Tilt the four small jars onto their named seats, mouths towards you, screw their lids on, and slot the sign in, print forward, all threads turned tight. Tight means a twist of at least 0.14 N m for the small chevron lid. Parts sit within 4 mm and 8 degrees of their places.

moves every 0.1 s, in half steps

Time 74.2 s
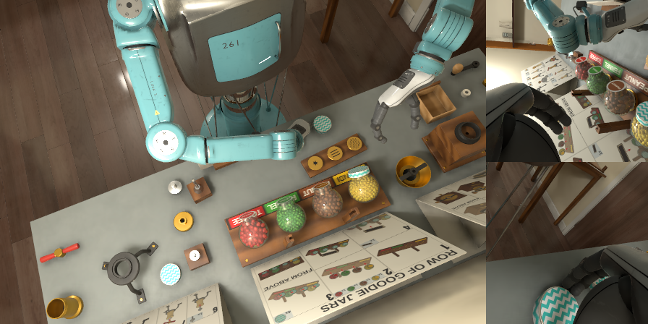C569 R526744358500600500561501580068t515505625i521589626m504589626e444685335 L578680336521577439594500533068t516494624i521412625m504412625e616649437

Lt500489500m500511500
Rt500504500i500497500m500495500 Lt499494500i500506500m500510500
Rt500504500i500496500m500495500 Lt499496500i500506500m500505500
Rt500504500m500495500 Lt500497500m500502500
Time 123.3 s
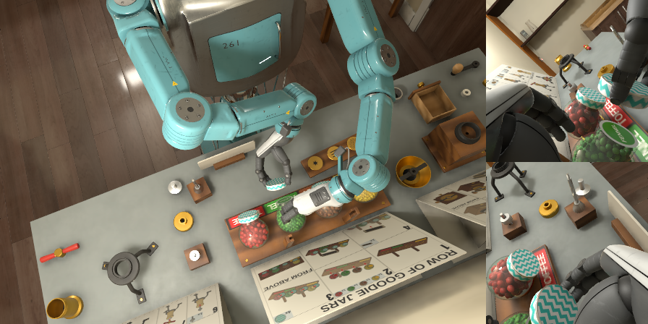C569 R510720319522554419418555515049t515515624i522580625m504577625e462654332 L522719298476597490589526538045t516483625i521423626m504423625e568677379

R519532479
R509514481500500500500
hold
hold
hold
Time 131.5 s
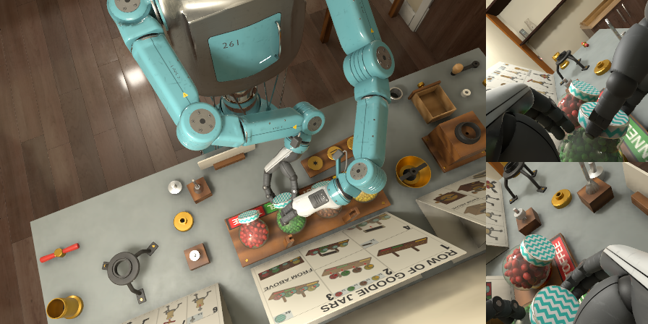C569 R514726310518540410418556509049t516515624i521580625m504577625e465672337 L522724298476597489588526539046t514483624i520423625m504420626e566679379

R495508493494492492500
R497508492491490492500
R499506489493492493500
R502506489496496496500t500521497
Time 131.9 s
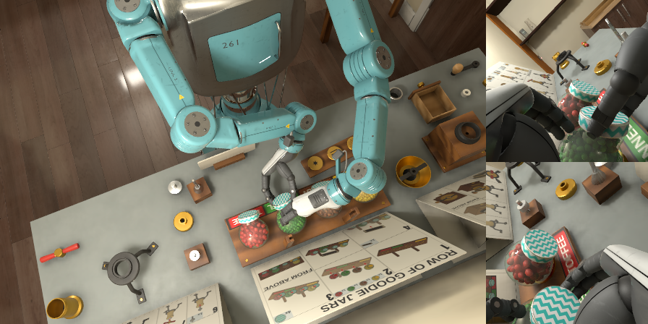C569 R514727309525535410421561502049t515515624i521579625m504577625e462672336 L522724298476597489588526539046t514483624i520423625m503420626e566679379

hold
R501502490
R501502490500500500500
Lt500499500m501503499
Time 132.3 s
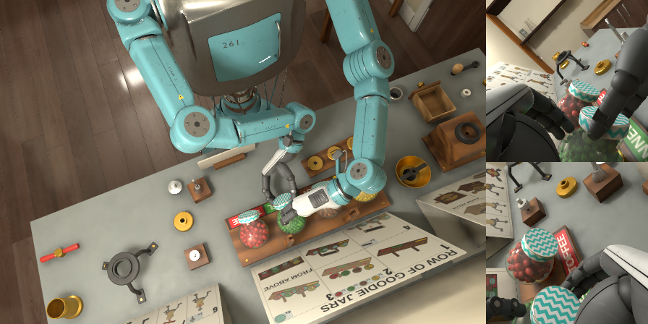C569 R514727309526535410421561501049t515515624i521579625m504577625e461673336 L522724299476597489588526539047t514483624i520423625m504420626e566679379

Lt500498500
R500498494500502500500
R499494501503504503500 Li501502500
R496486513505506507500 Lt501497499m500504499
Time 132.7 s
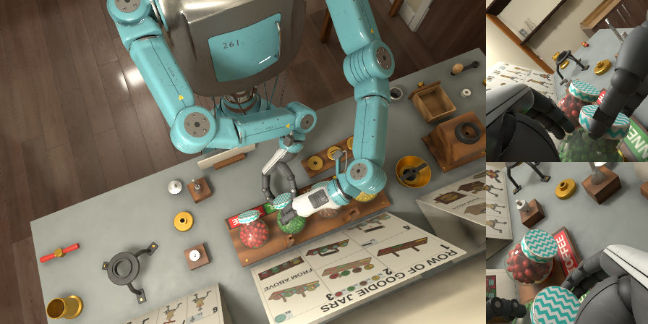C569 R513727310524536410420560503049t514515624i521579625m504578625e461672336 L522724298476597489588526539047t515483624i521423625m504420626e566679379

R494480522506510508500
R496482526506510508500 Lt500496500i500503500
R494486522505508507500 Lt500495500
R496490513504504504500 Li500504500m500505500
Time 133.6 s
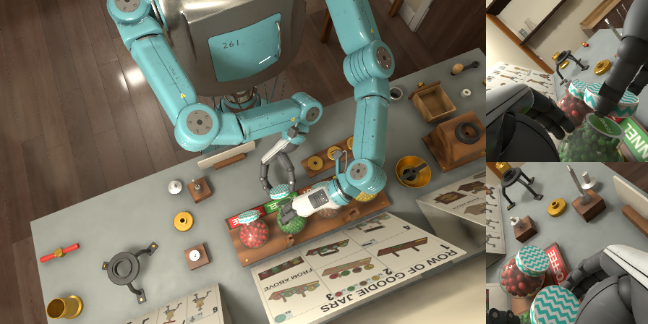C569 R512723315516541410417555511049t514515624i521579625m504578625e464671336 L522724298476597489588526539046t515483624i521423625m504420626e566679379

R506508503490506502500
R510514501482510502500
R511514494486508501500
R508512488
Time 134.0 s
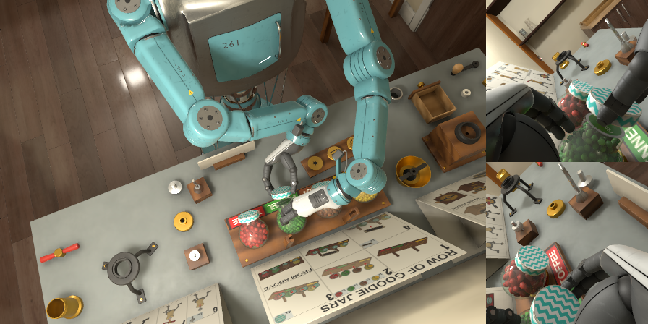C569 R513725314511533406417555510049t515515624i521580625m504578625e468674340 L522724298476597489588526539046t515483624i521423625m504420626e566679379

R506510484 Lt500498500
R506510484e499512504
R506508487e497516506 Li500501500
R504506490e496514504
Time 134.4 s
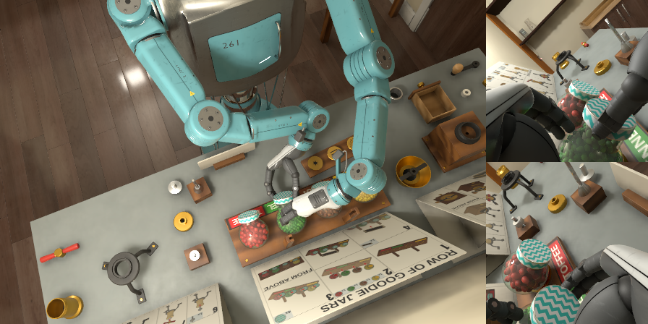C569 R515726312511533406417555510049t515515624i521580625m504578625e468676341 L522724298476597489589526539046t514483625i521423625m504420626e566679379

R500506492e496512502
R497508495499498499500e492514500
R496508496497496497500e487514499
R497506497496494496500e486514498
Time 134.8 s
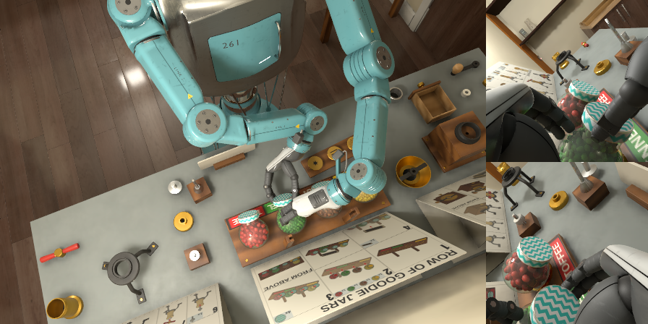C569 R514728310513532406418557508049t515515624i521580625m504578625e467678341 L522724298476597489589526539046t514483625i521423625m504420626e566679379

R498506496494492492500
R500506494492490490500e478514494
R500504494493492493500
R503504494496496496500e489512501
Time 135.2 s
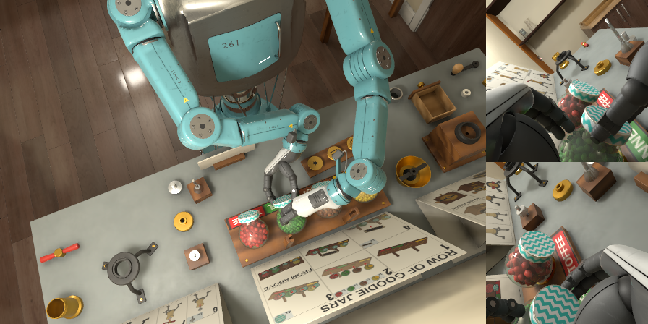C569 R514728310520526406421561500049t515515624i521580625m504577625e463681340 L521724299476597489589526539046t514483625i521423625m504420626e566679379

Re493510502
hold
hold
R503500500508510483500
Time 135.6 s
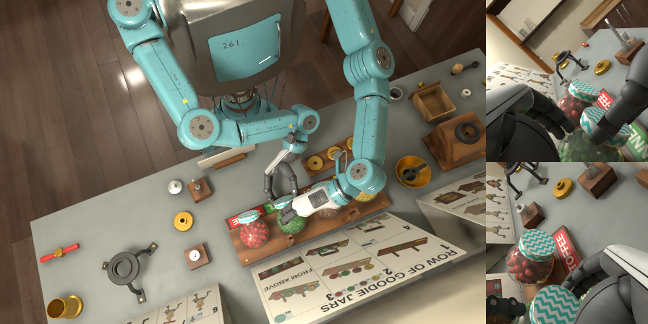C569 R515728309520526406422562501049t515515624i521580625m504577625e462682341 L522724299476597489589526539046t514483625i521423625m504420626e566679379

R506500500516522461500
R506498500524536441500 L502508504
R506496500530544428500
R507494498534548420500
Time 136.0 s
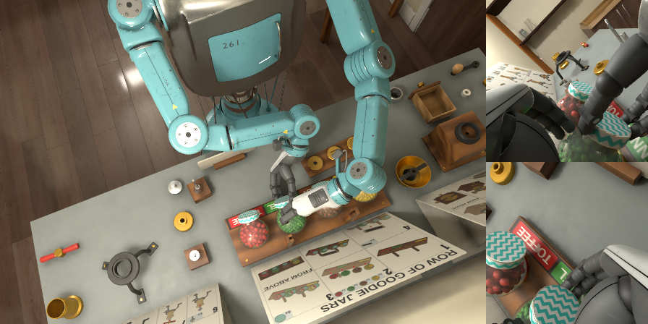C569 R515728309509538408461586532049t515515624i521580625m505577625e457684339 L522724299476597489589526538046t514483624i521423625m504420626e567679380

R505494497532550419500 L502508504
R503494497532550419500
R500494497531548418500
R498496496531546418500
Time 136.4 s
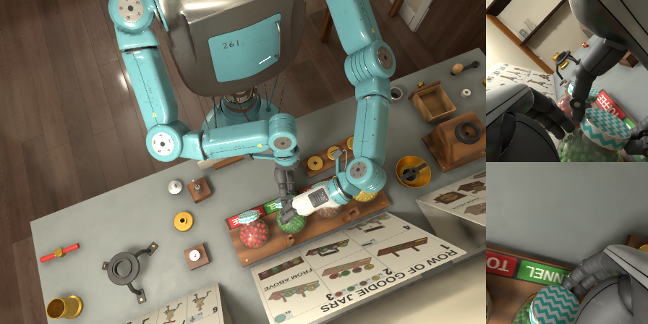C569 R516727309505556417528579555049t515515624i521579625m504577625e443691339 L522724299476597489589526538046t514483624i521423625m504420626e567679380

R498496496531546418500
R497496495532546419500 Lt502499500
R496498496530544422500
R496498496525536434500 L501508501
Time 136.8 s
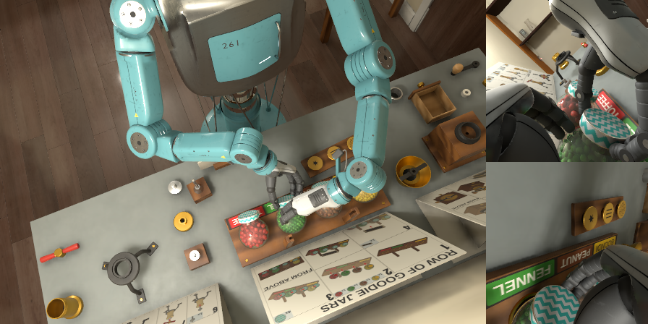C569 R515727308515568428580534550049t515515624i521580625m504577625e427702346 L521724299476597489589526538046t514483624i521423625m504420626e567679380

R496500499519528449500 Lt502498500
R499500499510516471500 Li500502500
hold
hold
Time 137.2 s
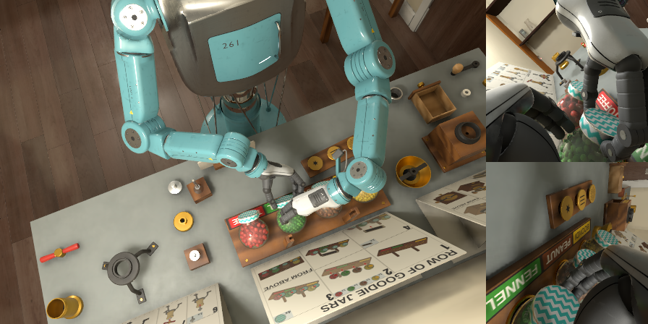C569 R515727308520570431589516543049t515515624i521580625m504577625e421707352 L522724299476597489589526538046t515483625i521423625m504420626e567679380

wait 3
R501500501
hold
hold
R501500501499498501500t501511499i500493500m500497500
R501500501500496503500t499500500i500500501m500499500
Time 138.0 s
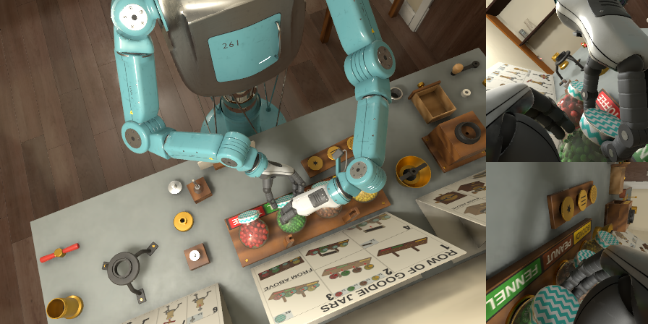C569 R515727309521569431588517544050t515514624i521580626m504578626e421707352 L522724299476597489589526538046t515483625i521423625m504420626e567679380

R500500500499496504500t500499500i500501500m500501500
R500502500499496504500t500499500i500501500m500502500
R500502500499496504500t500499500i500502500m500503500 Li500501500
R501502499497494506500t500498500i500503500m500503500
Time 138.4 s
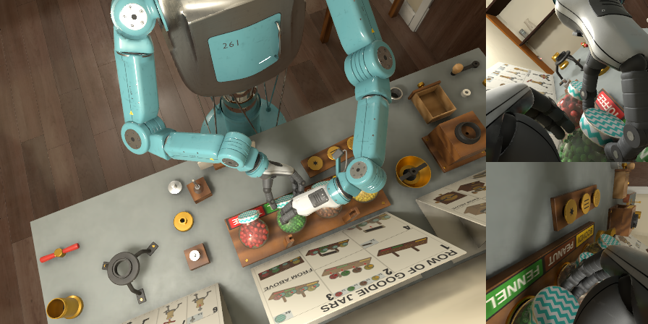C569 R515727309521569431586520546055t515512624i521582626m504580626e421706350 L522724299476597489589526538046t515483625i521423625m504420626e567679380

R501502499492490515500t500495500i500505500m500506500
R501502501484484526500i500503500
R502504504473470545500t500498500
R502506507464456564500
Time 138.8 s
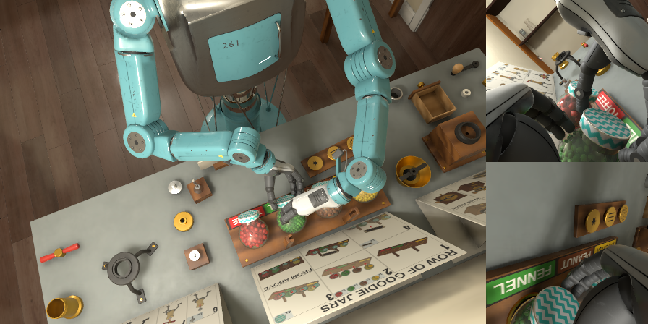C569 R515727309517563424569548554063t515508624i521586626m504585626e425702346 L522724299476597489589526538046t515483625i521423625m504420626e567679380

R502506504461448573500
R500504503463444574500
R496504502466444574500
R496504502469444574500
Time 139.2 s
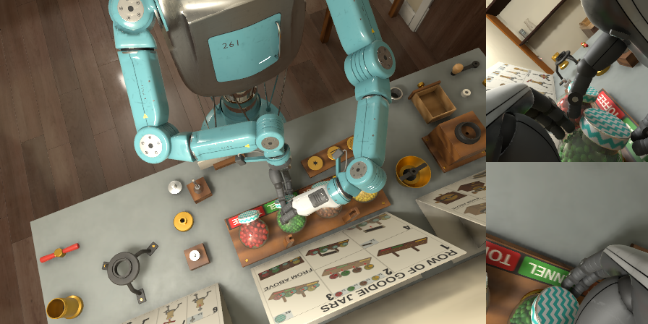C569 R515728309520549415510585552063t515508624i521586626m504585626e436692338 L522724299476597489589526538046t515483625i521423625m504420626e567679380

R496504502470444575500e556464486
R496502499472444577500
R496500499474444576500
R497498497477446576500
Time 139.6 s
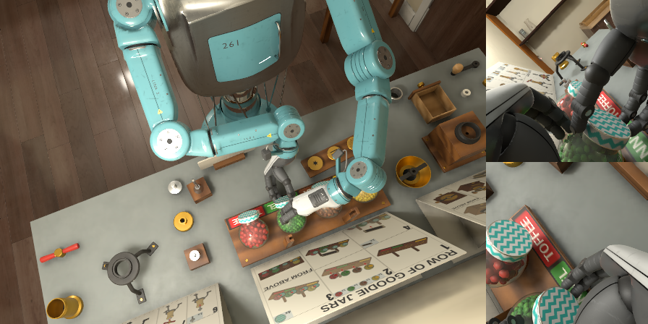C569 R514728309529545416445580524063t515508624i521586626m504585626e447684335 L522724299476597489589526538046t515483625i521423625m504420626e567679380

R499500499482454565500
R499498499486466549500
R499500499492482527500
hold
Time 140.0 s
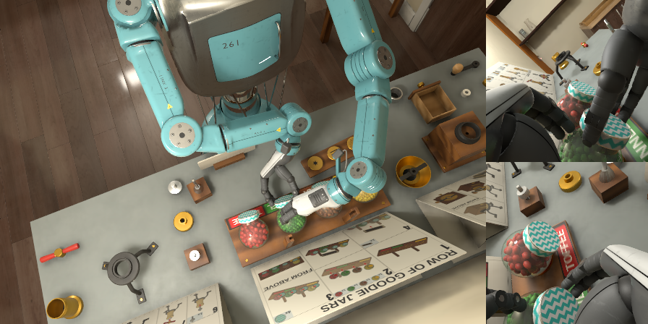C569 R514728309533546418421561503063t515508624i521586626m504585626e454679335 L522724299476597489589526538046t515483625i521423625m504420626e567679380

hold
hold
Rt500505500i500497500m500495500
hold
Rt500505500m500495500
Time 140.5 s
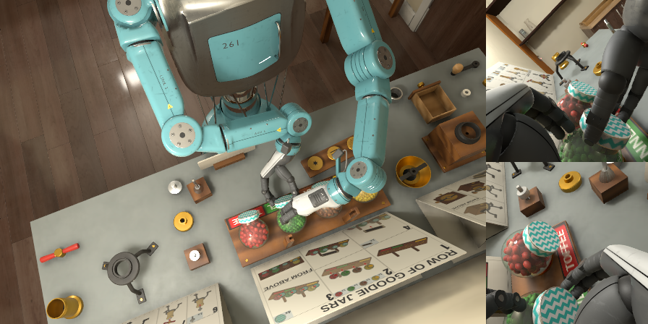C569 R514728309533546418421561503056t515511624i521583626m504581626e454679335 L522724299476597489589526538046t515483625i521423625m504420626e567679380

Rt500504500i500497500m500495500
Rt500499500i500497500m500495500
Ri500496500m500499500 Lt500498500
Ri500495500
Ri500494500
Rt500505500i500497499m500497499
Rt501513499i500493499m500495499
Rt501520498i500489498m500493499
Rt501520497i500487498m500493498
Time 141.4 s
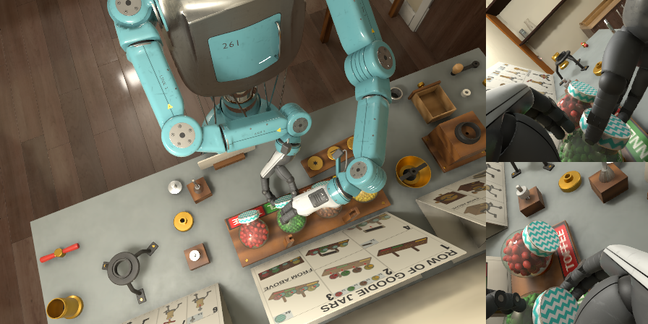C569 R514728309533547418421561503050t515513625i521578626m504578625e454679335 L522724299476597489589526539046t515483625i521423625m504420626e567679380

R500500500505506491500t501521497i499485497m500491498
R501500499511516472500
R501502501519528452500
R501502501525538434500 L501510501
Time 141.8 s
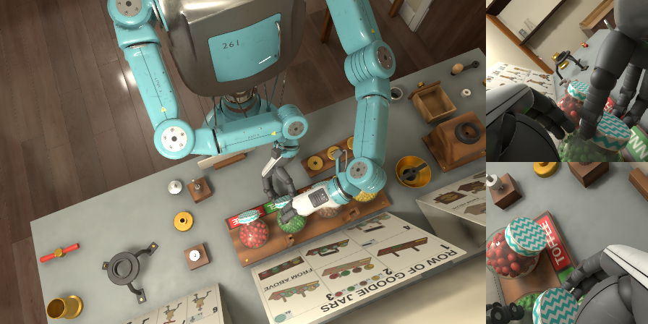C569 R514728309532547418440577520049t515513625i521578625m504577625e450681334 L522724299476597489589526538046t514483625i521423625m504420626e567679380

R501502501530544422500
R501502501531546418500
R501502501531546418500
R501502501532546419500
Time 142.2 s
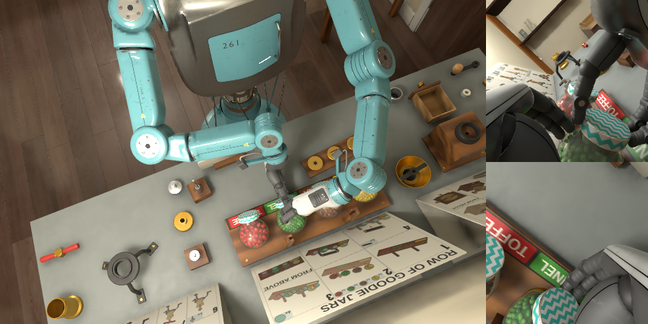C569 R515728309532547418503586550049t515513625i521577625m504577625e434689336 L522724299476597489589526538046t514483625i521423625m504420626e567679380

R501500501532544419500
R500500500530544419500
R501502501530546419500
R501502501531546418500e442564574
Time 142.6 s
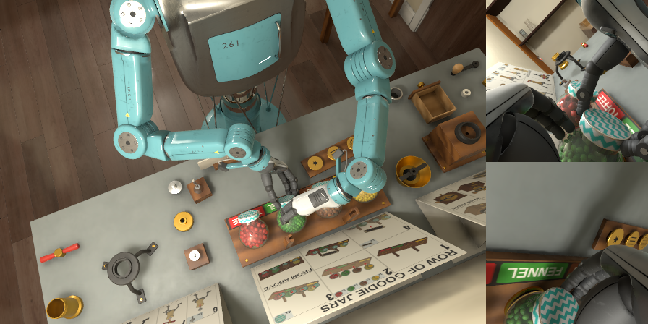C569 R515728309532547418565553555049t515513625i521577625m504577625e419700345 L522724299476597489589526538046t514483625i521423625m504420626e567679380

R500500500529540426500 L501510501
R500500500522532439500
R500502500513522461500
R501502501505510483500
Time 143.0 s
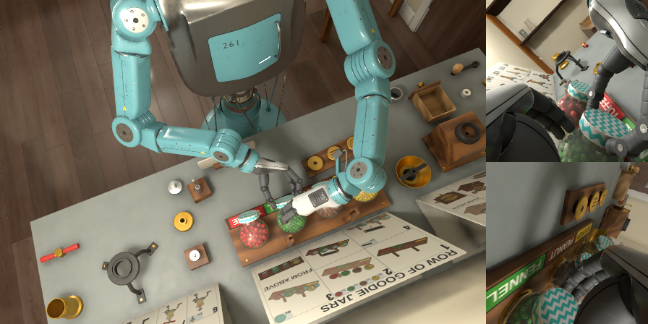C569 R515728309532547418588516544049t515513625i521577625m504577625e412710358 L522724299476597489589526538047t515483625i521423625m504420626e567679380

hold
hold
R500500500499498501500t501516498i500490499m500494499
R500500500499496504500t500505500i500497500m500498500
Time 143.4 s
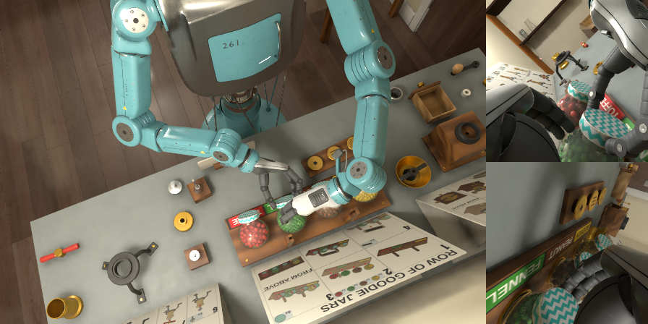C569 R515728309532547418588516544050t515513625i521578625m504577625e412711359 L522724299476597489589526538047t515483625i521423625m504420626e567679380

R500500500499496504500t500499500i500501500m500501500
R501502501497498506500t500499500i500501500m500501500
R500502500497498506500t500499500i500502500m500502500
R500500500498496509500t500498500i500502500m500502500
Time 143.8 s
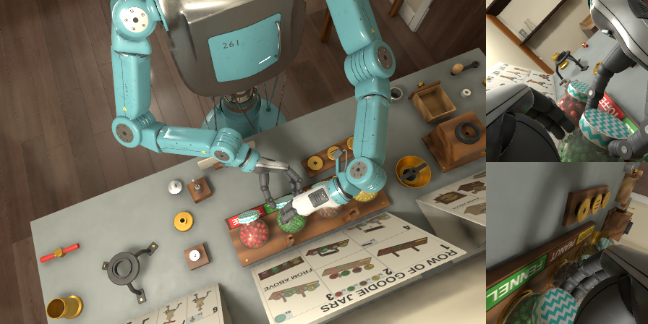C569 R515728310532547418587521546055t515510625i521580626m504579626e413710357 L522724299476597489589526538047t515483625i521423625m504420626e567679380

R499500499495488517500t500495500i500506500m500507500
R499500499489480530500t500496500i500505500
R500502497479468556500t500499500
R500502497470456578500t500501500e551442428
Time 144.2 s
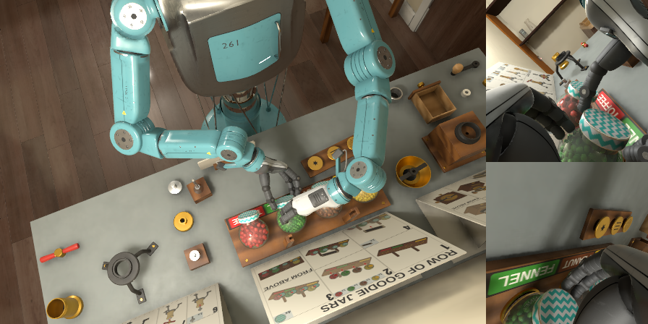C569 R515728309533547418566551555064t515507625i521585626m504585626e415704349 L522724299476597489589526539047t515483625i521423625m504420626e567679380

R500500497466450588500t500502500
R500498500467448591500
R500498500465448593500
R501500499465448593500
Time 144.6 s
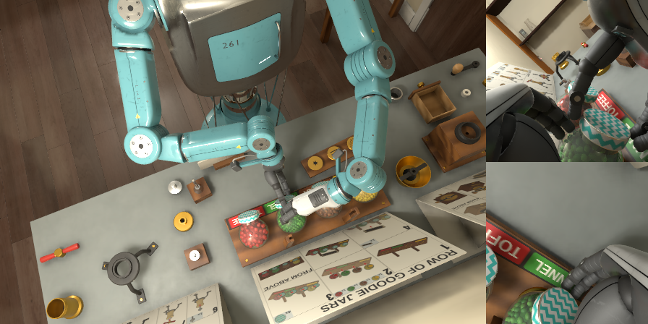C569 R514728309534547418498587549062t515508625i521585626m504585626e430691337 L522724299476597489589526538047t515483625i521423625m504420626e567679380

R501500499465450593500
R501498499466452588500
R501498499471460574500
R501500499479470556500
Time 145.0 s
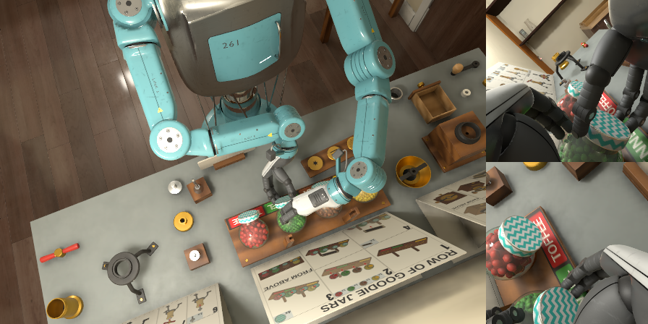C569 R514728309533547418437576518062t515508625i521585626m504585626e447681334 L522724299476597489589526538047t515483625i521423625m504420626e567679380

R500502500488484532500
R500500500496494510500
hold
hold
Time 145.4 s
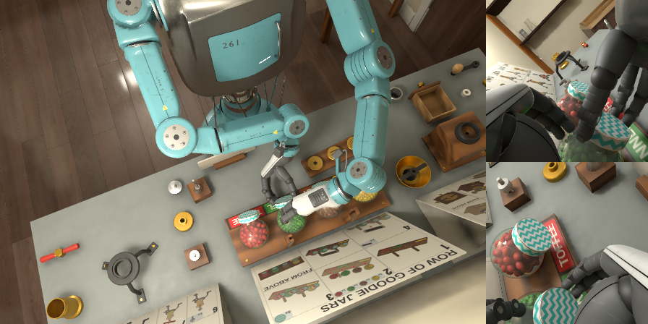C569 R514727309533547418430570512062t515508625i521585626m504585626e451679334 L522724299476597489589526538047t515483625i521423625m504420626e567679380

hold
R501502499500500500500t500504500i500495500m501495500
hold
Rm500495500
Rt500503500i500495500m500495500
Rt500504500i500499500m500494500
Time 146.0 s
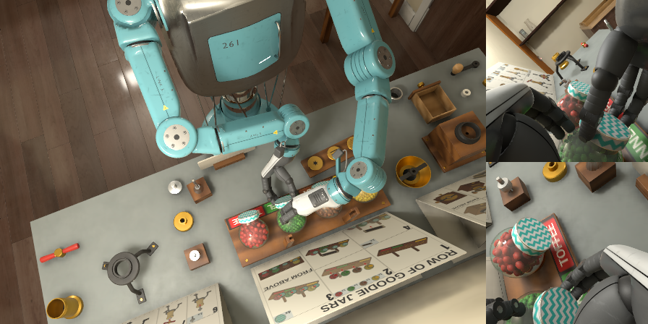C569 R514728309533547418430570512052t515513625i521579625m504579626e451679334 L522724299476597489589526538047t515483625i521423625m504420626e567679380

Rt500499500m500499500
Rt500507499i500496499m500498499
Rt501515498i500490499m500495498
Rt501520497i500487498m500493498
Rm500493498
R500500500504506490500t501520497i499486498m500491498
R500500500511516472500
R499500501519528452500
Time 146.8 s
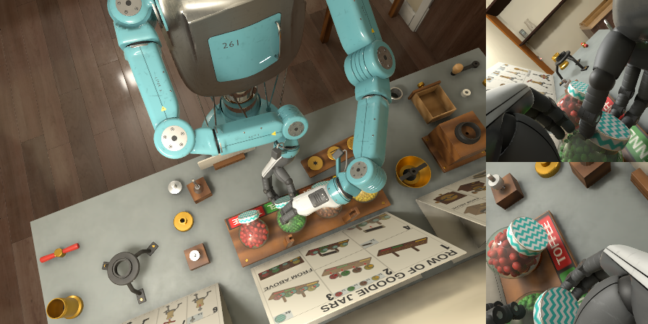C569 R514728309533547418437576518050t515514624i521578625m504578625e449680334 L522724299476596489589526538047t515483625i521423625m504420626e567679380

R500502503526538432500
R500502503531544420500
R500500503531546418500
R500500503531548418500
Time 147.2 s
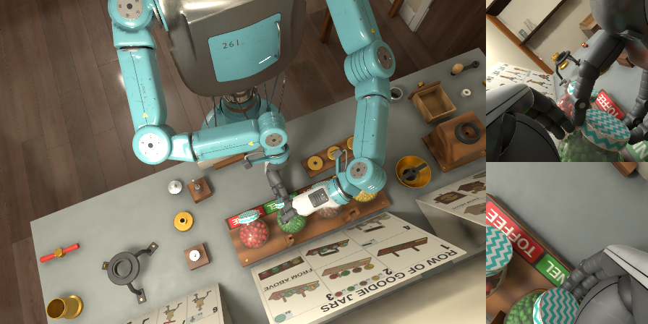C569 R514728309532547418492588547050t515514624i521578625m504578625e435688335 L522724299476597489589526538047t515483625i521423625m504420626e567679380

R500500503532546416500e420558538
R500500503532546416500
R501500501532546416500
R501500501528542423500 Lt499497499
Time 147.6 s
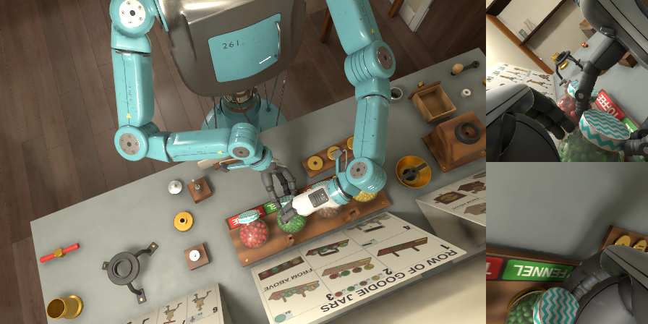C569 R515728309532548418557559557050t515514624i521578625m504578625e419700344 L522724299476597489589526538047t515483625i521423625m504420626e567679380

R499500501523536435500
R499500501517528448500 Li500502500
R501500501513520461500 Lt500497500i500503500m501505499
R501500501509512475500 Lt501496500i499505500m501506499
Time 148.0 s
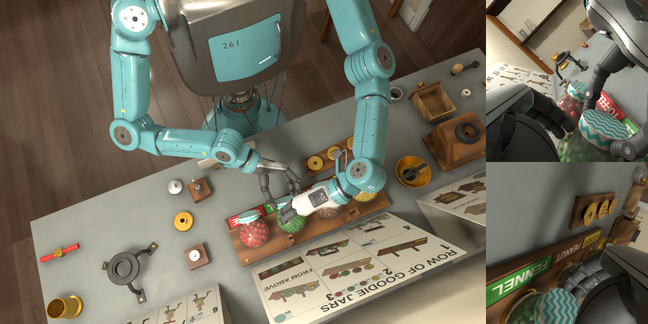C569 R514728309532547418585524547050t512514624i521578625m504579625e412708355 L521724299476596489589526538046t514482624i521423626m504419626e567679380

Rt506520497 Li499505499
R501500501501502496500
Li500504499m500505499
Lt501497500i500503500
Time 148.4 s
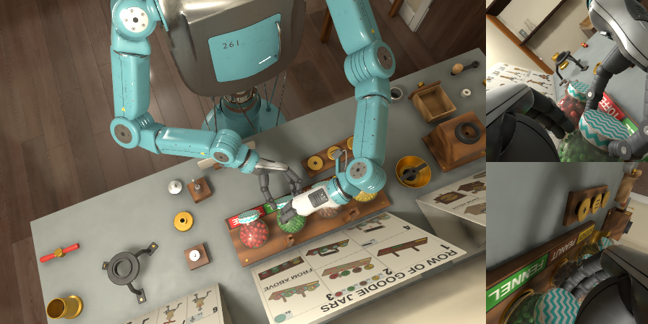C569 R515728309532547418587519546050t513514624i521578625m504579625e412709357 L521724299476597489589526538046t514482624i521423625m505420626e567679380

Rt505515498i499490499m500493499 Li500502500m500503500
R500498503499500501500t502505500i500497500m500498500 Lt500499500i500501500m500501500
R500498503497498503500t500499500i500501500m500501500 L501508501t500501500i499500500m500499500
R500500500499498504500t500499500i500501500m500501500 L501506501i500499500m500499500
R500500500499498504500t500499500i500502500m500502500 Lt500502500i500498500m500498500
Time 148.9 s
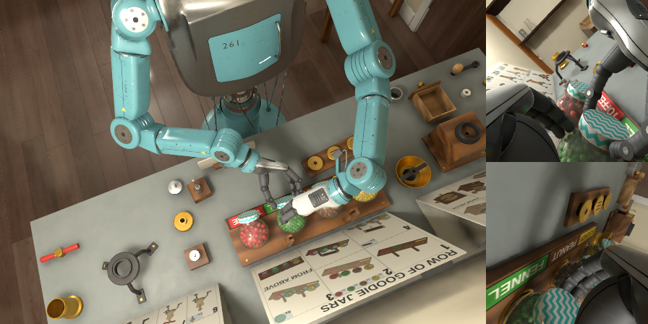C569 R515728309532547418586522546053t513512624i522580626m504580626e412709356 L522725299476597490589526538048t514483624i521422625m505419626e567680380

R500500500499496504500t500498500i500502500m500502500 L501504501t500503500i500497500m500497500
R499498501t500495500i500506500m500505500 Lt500507500i500494500m500494500
R492492515501502496500t501493500i499508500m500507500 L500502500t501510500i500489500m500490500
R485480532505508488500t502495500 Li500489500m500494500
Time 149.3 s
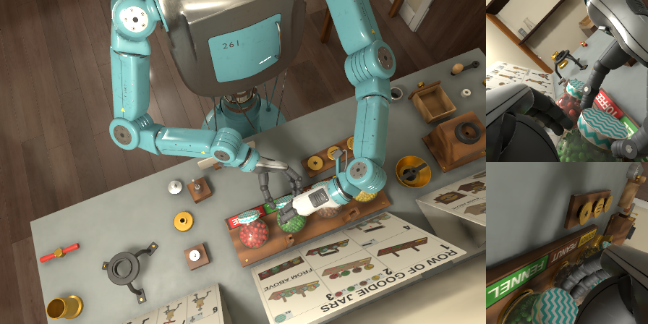C569 R514727310533547418585523547063t513507624i522586626m504585626e411708356 L522725299477597490589526539061t514490624i521415625m505412626e567680380

R472458540512512484500 Li500495500m500499499
R461436535519514479500e467506527 L500498500i500501500
R448420516528520472500t501500500e464500522 Lm500502500
R439414493536528465500 L500496500
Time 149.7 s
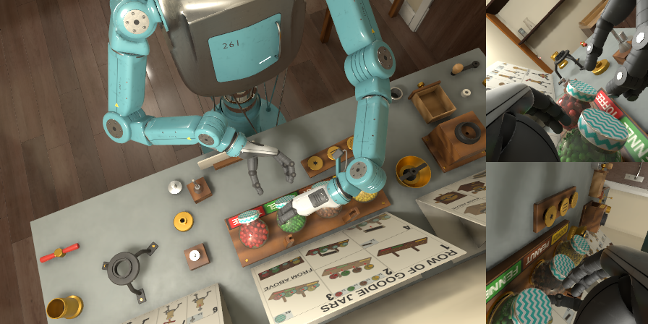C569 R506715317532553421592503539069t515505624i521589626m504588626e405710361 L522725299477597490589525539068t515495624i521411625m505411625e567680380

R432416471542534462500 L500482500
R428424457542536462500 L500464503500496503500
R428440449539536465500 L495444514502480507500e554496524
R429456444535536470500 L490434529505464512500e576500541
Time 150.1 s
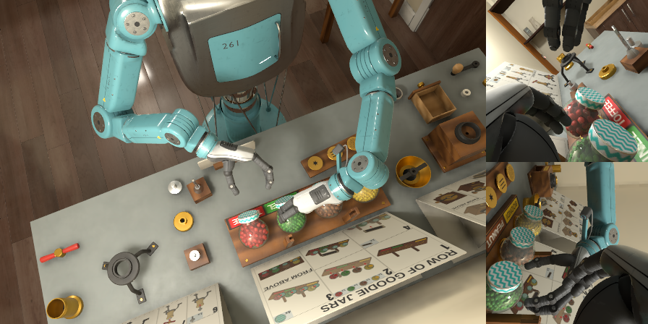C569 R491700309529567432595470511069t515505624i521589626m504588626e397707363 L521718300475596489586527544068t515495624i521412625m505412625e573679382

R432472444531534474500 L484434545507456517500
R435488444529532477500 L477440555510454519500
R446500452520524483500e491504513 L476452554508462518500
R461508465511514491500 L480466544506474514500
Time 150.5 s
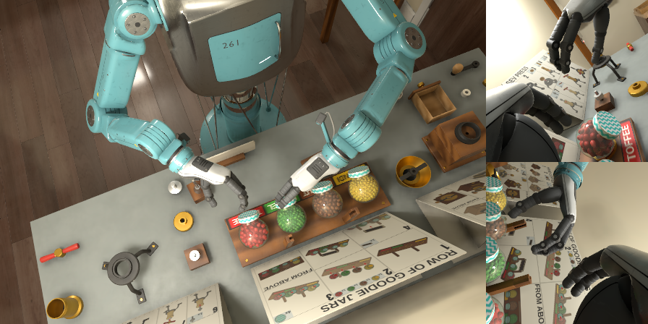C569 R478697299527576441588455483069t515505624i521589626m504588626e393706365 L517705310469594485565533569068t515495624i521412625m505412625e587678392

R478508480 L487482526503486508500
R491504492500504500500 L493492510
R499502499
hold
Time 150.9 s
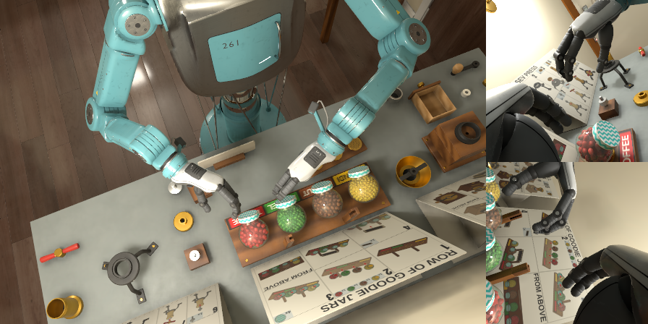C569 R475698296526577441587454480069t515505624i521589626m504588626e392706366 L515703313466593484559534573068t515495624i521412625m505412625e589679395

hold
B499498500
B492490500
B483478500
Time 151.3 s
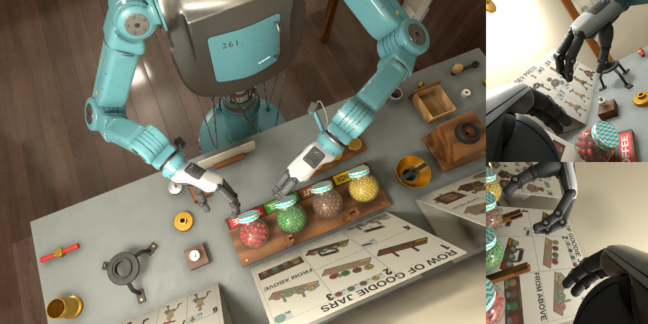C569 R474698296526577441587455480069t515505624i521589626m504588626e391706367 L514703314466593484559534573068t515495624i521412625m505412625e587679395

B477469500
B478469500
B484479500
L507504498501500501500 B494492500
